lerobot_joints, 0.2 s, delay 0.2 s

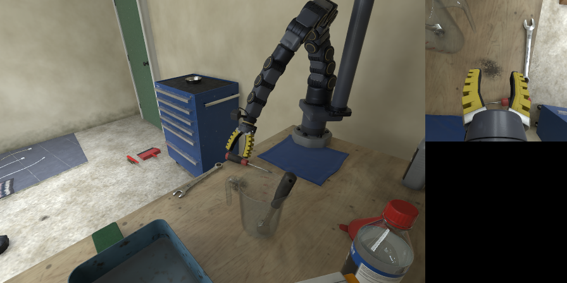R joints -33 12 -19 32 -43 -11 -119, 339 306 134, 35 42 -84, 77 -64 0, 50. Camera 342 891 496, 12 -87 -49, -99 -10 -6
{"j1.pos": -33.0, "j2.pos": 11.9, "j3.pos": -19.0, "j4.pos": 31.5, "j5.pos": -42.9, "j6.pos": -10.6, "j7.pos": -118.6, "grip.pos": 56}

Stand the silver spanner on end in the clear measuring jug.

{"j1.pos": -13.5, "j2.pos": 14.6, "j3.pos": -21.0, "j4.pos": 29.3, "j5.pos": -46.9, "j6.pos": -12.4, "j7.pos": -126.5, "grip.pos": 55}
